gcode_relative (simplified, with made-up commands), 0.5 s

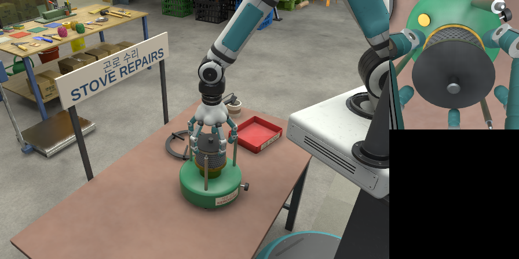R 366 321 865, 0 0 -100, -73 68 0, 112, tips 0 -63 147, 60 -19 146, 38 52 147, -38 52 147, -61 -20 147. Base. Camera -316 791 1476, 71 -42 -56, -52 -85 -2

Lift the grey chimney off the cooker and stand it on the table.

G91 G1 X0.2 Y0.0 Z-11.4 A0.0 B0.0 C0.0 S81.7
M100 (thumb) 0.0 8.6 -0.9
M100 (index) -11.1 3.3 -0.7
M100 (middle) -8.2 -10.8 -1.1
M100 (ring) 8.1 -10.4 -0.8
M100 (little) 11.9 3.6 -0.8
